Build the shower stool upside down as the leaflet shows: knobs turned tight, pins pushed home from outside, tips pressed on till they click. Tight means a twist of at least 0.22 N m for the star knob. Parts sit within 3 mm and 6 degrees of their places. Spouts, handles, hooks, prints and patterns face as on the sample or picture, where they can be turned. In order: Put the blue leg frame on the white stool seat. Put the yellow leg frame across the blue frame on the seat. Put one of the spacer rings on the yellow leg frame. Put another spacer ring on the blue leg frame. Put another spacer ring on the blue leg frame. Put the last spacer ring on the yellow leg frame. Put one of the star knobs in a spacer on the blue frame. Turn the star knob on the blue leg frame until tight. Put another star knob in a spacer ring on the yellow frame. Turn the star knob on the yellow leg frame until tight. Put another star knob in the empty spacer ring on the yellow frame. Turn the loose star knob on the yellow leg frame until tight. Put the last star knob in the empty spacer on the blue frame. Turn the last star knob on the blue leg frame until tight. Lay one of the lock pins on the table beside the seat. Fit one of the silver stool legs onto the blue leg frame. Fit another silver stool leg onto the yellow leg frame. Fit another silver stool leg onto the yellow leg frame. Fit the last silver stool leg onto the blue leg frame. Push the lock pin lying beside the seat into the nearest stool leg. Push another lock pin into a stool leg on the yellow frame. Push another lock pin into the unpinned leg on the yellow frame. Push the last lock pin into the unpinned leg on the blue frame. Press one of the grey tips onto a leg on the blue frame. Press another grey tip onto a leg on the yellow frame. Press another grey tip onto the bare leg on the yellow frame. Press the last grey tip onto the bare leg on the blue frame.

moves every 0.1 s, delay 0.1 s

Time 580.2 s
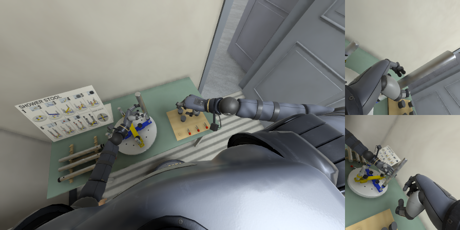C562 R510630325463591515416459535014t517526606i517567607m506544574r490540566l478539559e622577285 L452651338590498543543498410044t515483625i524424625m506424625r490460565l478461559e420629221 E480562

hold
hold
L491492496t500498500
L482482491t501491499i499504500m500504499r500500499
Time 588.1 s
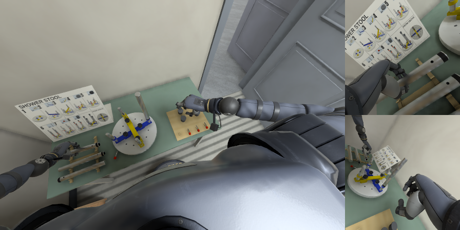C562 R510630325462591515416459535014t517526606i517567607m506544574r490540566l478539559e622577285 L348683284503600502526501404022t515472624i524435625m506435625r490458557l478458551e364574212 E480562

L501497502501510497500e506514485
L502498504502511497500
L505498506503514496500
L508497507503517495500
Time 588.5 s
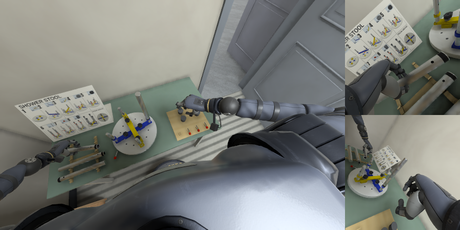C562 R510630325463591515416460535014t517526606i517567607m506544574r490540566l478539559e622577285 L350682285508600503512502401022t515472624i524436625m506435625r490458556l478458551e367578208 E480562

L511493509502519495500
L515489511501519496500
L521482514500519497500
L526475515499519499500
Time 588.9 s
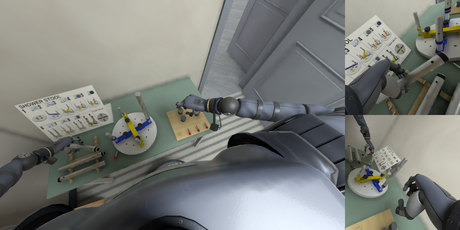C562 R510630325463591516416460535014t517526606i517567607m506544574r490540566l478539559e622576285 L355678289516599502485505401022t515472624i524436625m506435625r490458556l478458551e368583210 E480562

L530467517498519502500
L532461521499517505500
L528458526501514508500
L523458530504512511500e493480508
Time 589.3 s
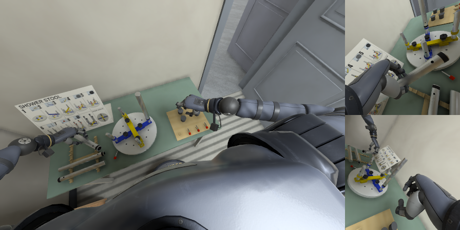C562 R510630325463591515416459535014t517526606i517567607m506544574r490540566l478539559e622577285 L369661299509600497457501410022t515472624i524436625m507435625r490458556l478458551e365575213 E480562

L518458533507509513500
L514460534509507514500
L512463534510506515500
L510465533511505516500
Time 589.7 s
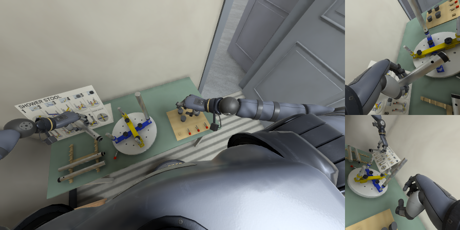C562 R510630324463591515416459535014t517526606i517567607m506544574r490540566l478539559e622576285 L374646312491599507447501415022t515472624i524436625m507435625r490458556l478458551e363570215 E480562

L509468531512504516500
L510472528512504516500t504473490r500499500
L512476524512503516500
L514479521512503515500
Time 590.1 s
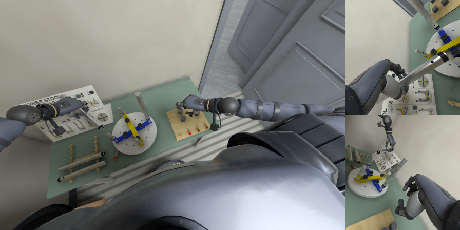C562 R510630324463591515416459535014t517526606i517567607m506544574r490540566l478539559e622576285 L378631327466591526442502419022t516472624i524435625m507435625r490457556l478458551e363569220 E480562

L516482519512503515500
L517485516512503516500
L519488514513502516500
L519490512513502516500
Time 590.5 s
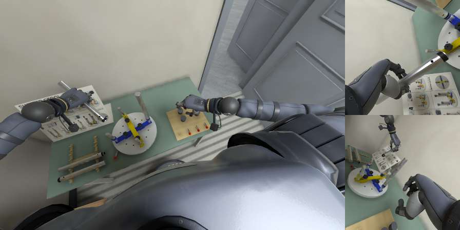C562 R510630324463591515416460535014t517526606i517567607m506544574r490540566l478539559e622576285 L384623335449575542438502421022t516472624i524435625m507435625r490457556l478458551e364574223 E480562

L520492510513502516500
L521493509513502516500
L523495507513502516500
L523496506513501516500
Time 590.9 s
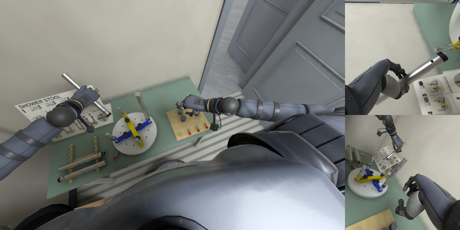C562 R510630325463591515416460535014t517526606i517567607m506544574r490540566l478539559e622576285 L392619339437556554436502423022t516472624i524435625m507435625r490457556l478458551e367581225 E480562

L524498506513501516500
L523498506513502515500e514523508
L523498506513502515500
L522500506513501516500
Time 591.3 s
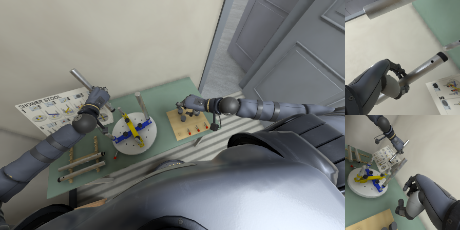C562 R510630325463591515416459535014t517526606i517567607m506544574r490540566l478539559e622576285 L402617342428526564434502425022t516472624i524435625m507435625r490457556l478458551e374594229 E480562

L522504506513501516500
L520509505511501514500
L514517503507501509500
L507520501504501505500
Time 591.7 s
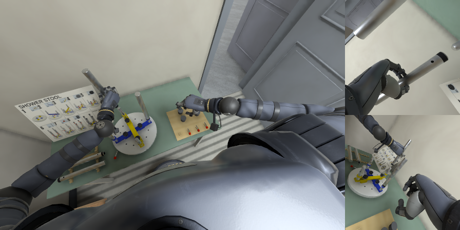C562 R510630324463591515416459535014t517526606i517567607m506544574r490540566l478539559e622576285 L410619345426502567433500426022t517472624i524435625m507435625r490457556l478458551e382604231 E480562

L502513500
hold
L500501500
hold
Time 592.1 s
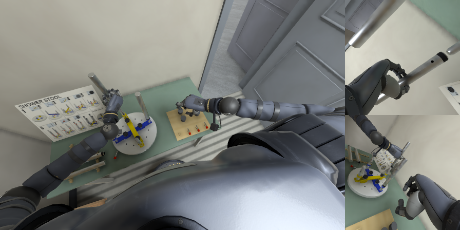C562 R510630324463591515416459535014t517526606i517567607m506544574r490540566l478539559e622576285 L411623345426500568432500426022t517472624i524435625m507436625r490457556l478458551e384606231 E480562

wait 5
L499500500
hold
hold
L500501499
L500503499t502473491i497515495m499512496
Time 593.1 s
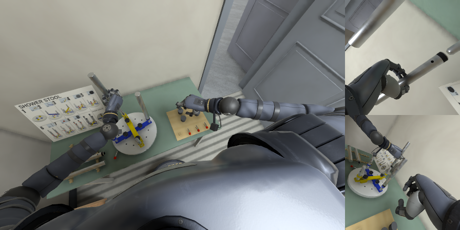C562 R510630324463591515416459535014t517526606i517567607m506544574r490540566l478539559e622576285 L411622345426500568432500426022t517472624i524435625m507436625r490457556l478458551e384606231 E480562

L500505500500501501500
L500506500
L500507500500501501500
L501507500
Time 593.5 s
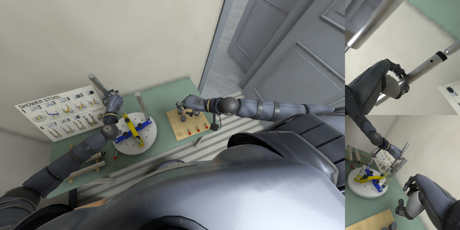C562 R510630324463591515416459535014t517526606i517567607m506544574r490540566l478539559e622576285 L411625345427499569431499427022t516473624i523435625m506436625r490457556l478458551e384606230 E480562

L501507500500501500500
L500506500
L500506500
L500506500
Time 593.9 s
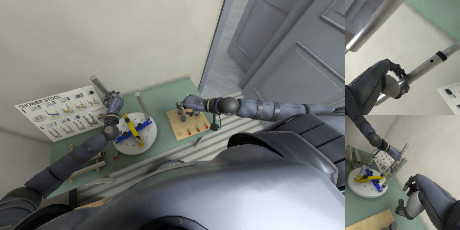C562 R510630325463591515416459535014t517526606i517567607m506544574r490540566l478539559e622576285 L411627345428499569431499428022t516473624i523435625m506436625r490457556l478458551e385607230 E480562

L500506500e499498502
L500504500e499497502
Le499499500
hold
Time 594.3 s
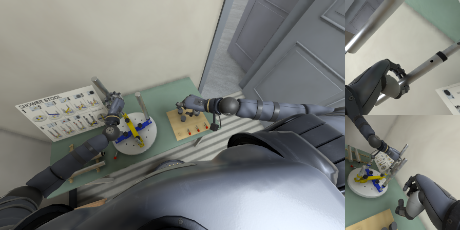C562 R510631324463591515416459535014t517526606i517567607m506544574r490540566l478539559e622577285 L411629345428499569431499428022t516473624i523435625m506436625r490457556l478458551e385607231 E480562

Lt501473490
L500503500
L500513500500500501500
L501524500
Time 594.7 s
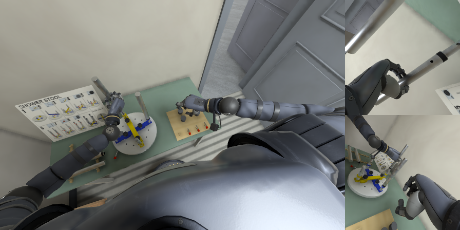C562 R510630325463591515416459535014t517526606i517567607m506544574r490540566l478539559e622577285 L411631345428499569431499428022t516472624i523435625m506436625r490457556l478458551e386608231 E480562

L501529499
L501529499500500501500
L501528500
L501524500
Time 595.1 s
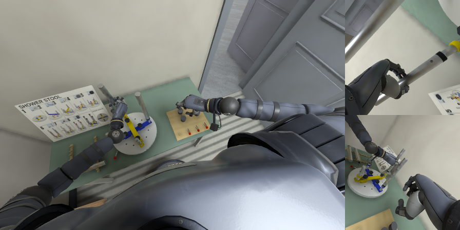C562 R510630325463591515416459535014t517526606i517567607m506544574r490540566l478539559e622577285 L411641345428498569431498428022t516472624i523435625m506436625r490457556l478458551e389611231 E480562

L501518499499500500500
L500511500
L500505500
hold
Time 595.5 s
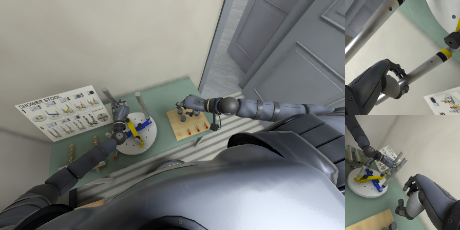C562 R510630325463591515416459535014t517526606i517567607m506544574r490540566l478539559e622577285 L411647345428498569431497428022t515472624i523435625m506435625r490457556l478458551e392613232 E480562

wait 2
L500502499t501482495i499510497m500508497
Lt500496499i500502499m500502499
Lt500501500i500499500m500499500
Lt500502500i500498500m500498500
Lt500503500i500497500m500497500
Lt500504500i500495500m500494500r500500501l500500501
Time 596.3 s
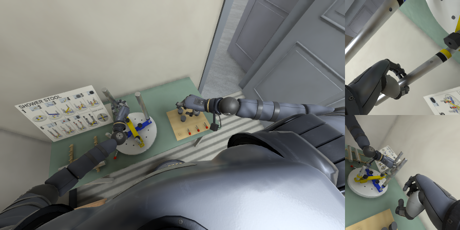C562 R510630325463591515416459535014t517526606i517567607m506544574r490540566l478539559e622577285 L411647345428498569431497428027t515475624i523433626m506433626r490457556l478458551e392613231 E480562

Lt500508500i500491500m500490500r500502503l500501504
Lm500492500r500501503l500501503
Lt500504500r500502506l501502505
Lr500500504l500500503
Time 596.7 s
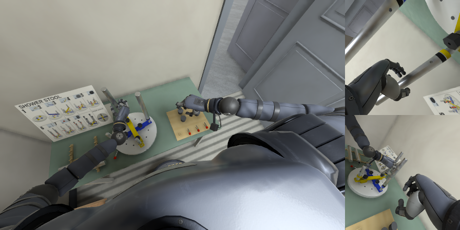C562 R510630325463591515416459535014t517526606i517567607m506544574r490540566l478539559e622577285 L411648345428498569431497428043t515482624i524424626m506424626r490458559l478459554e392613231 E480562

Lr500500504l500500503
Lr500500502l500500502
Lr500500502
L502497496500502500500t500498500i500501500m500502500r500501502l501501502
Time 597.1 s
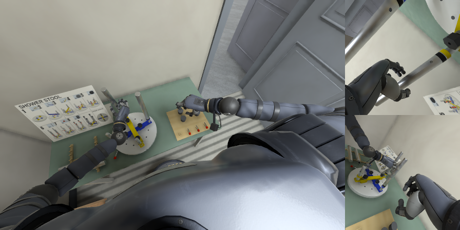C562 R510630325463591515416459535014t517526606i517567607m506544574r490540566l478539559e622577285 L411647345428498569431497428044t515483624i524424626m506423626r490459564l478460558e392613231 E480562

L507488488500506500500t501490498i500505499m500505498r500501501l501501500e486489491
L511478479500509500500t500498500i500502500m500502500r500501501l501501501
L513469473499508498500t501488498i500506499m500506498r500500499l500500499
L512467473497502496500t500500501i500501500m500501500r500500501l500500501
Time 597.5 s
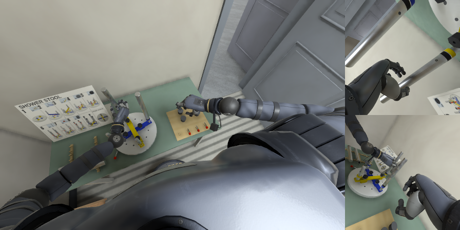C562 R510631324463591515416459535014t517526606i517567607m506544574r490540566l478539559e622577285 L414642340433498574426497433035t516477623i524427625m506427625r490460565l479461559e387609227 E480562

L506472481496493494500t499503500
L500481489495486494500t499506501m500498501
L498485494495482494500i500499501e508508508
L497487494495482494500
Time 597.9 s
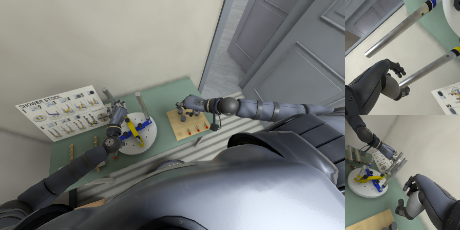C562 R510630325463591516416459535014t517526606i517567607m506544574r490540566l478539559e622577285 L417630331426509567433499426036t515479624i524428625m506428625r490460566l478461560e384608224 E480562

L497487494495482494500
L497488493495482494500
L496488494495482493500
L495489494494483493500
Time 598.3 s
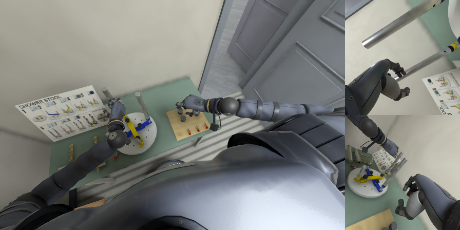C562 R510631325463591516416459535014t517526606i517567607m506544574r490540566l478539559e622577285 L415625328413521544454498411037t515479624i524428626m506427625r490460566l478461560e391613229 E480562

L494491494494483493500
L493494494495483492500
L491497493495483491500
L488500492495484490500e511505513
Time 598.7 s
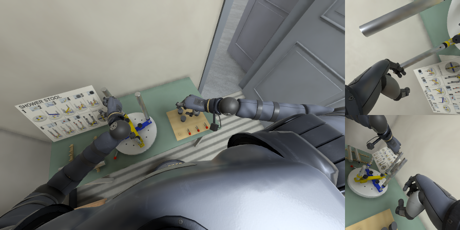C562 R510631324463591515416459535014t517526606i517567607m506544574r490540566l478539559e622577285 L412622324408535519477495403037t515479624i524428626m506427625r490460566l478461560e398617235 E480562

L486504492495484489500e508503510
L484509492496485489500
L482515492496486487500
L479521491497488486500
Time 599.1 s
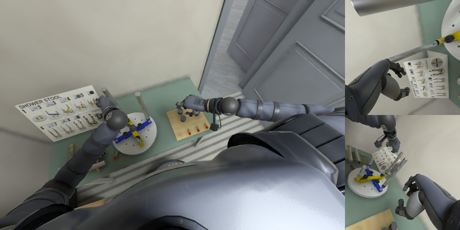C562 R510631324463591515416459535014t517526606i517567607m506544574r490540566l478539559e622577285 L406624319413550496498490401037t515479624i524428626m506427625r490460566l478461560e401618237 E480562

L476526490498489485500
L473530488499490484500
L471533486500491483500
L468533484501491482500
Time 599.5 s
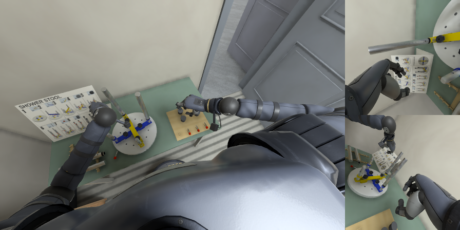C562 R510631324462591515416459535014t517526606i517567607m506544574r490540566l478539559e622577285 L396636314429568482512486402037t515479624i524428626m506427625r490460566l478461560e399619228 E480562

L466533482502492482500
L464531479503493483500
L462529476505493483500
L461528473507494483500
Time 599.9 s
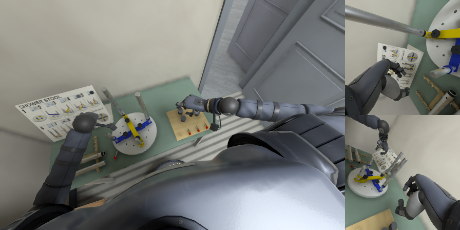C562 R510631324462591515416459535014t517526606i517567607m506544574r490540566l478539559e622577285 L382650306452585477519485403037t515479624i524428626m506427625r490460566l478461560e395616213 E480562

L460527471508494483500
L461526470509494484500
L467527471509494485500
L476531473510493485500
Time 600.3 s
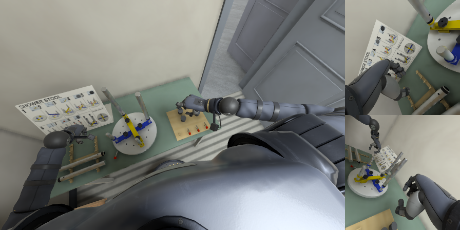C562 R510630325462591515416459535014t517526606i517567607m506544574r490540566l478539559e622577285 L368661295473595484524490403037t515479624i524428626m506427625r490460566l478461560e392611200 E480562

L487535476510492486500
L498535481509492488500
L507530487507493491500
L510521493504494495500
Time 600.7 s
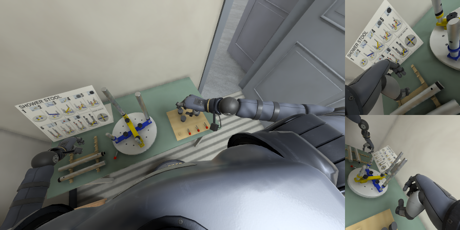C562 R510630325463591515416459535014t517526606i517567607m506544574r490540566l478539559e622577285 L363676285496600497535499406037t515479624i524428626m506427625r490460566l478461560e396610188 E480562

L506511497502497498500
hold
hold
hold
